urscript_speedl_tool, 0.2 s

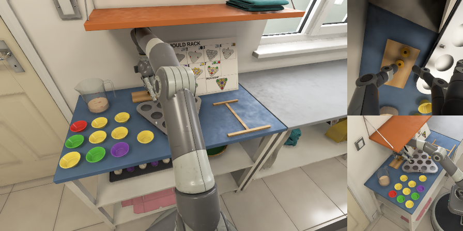R -133 486 748, 2 100 -2, 54 -3 -84, 36, tips 0 -31 176, 30 125 157, 0 28 178, -30 125 157. Base. Head -31 42. Camera 1299, 0 67 74, 100 0 0

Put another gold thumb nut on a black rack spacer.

speedl(in_tool([0.011, -0.055, -0.003, 0.00, -0.02, -0.10]), a=5)
rq_move(196)
set_thumb([0.000, 0.000, 0.000])
set_index([0.000, 0.000, 0.000])
set_middle([0.000, 0.000, 0.000])
set_ring([0.000, 0.000, 0.000])
set_base([0.000, 0.000, 0.00])
set_head([0.00, 0.00])
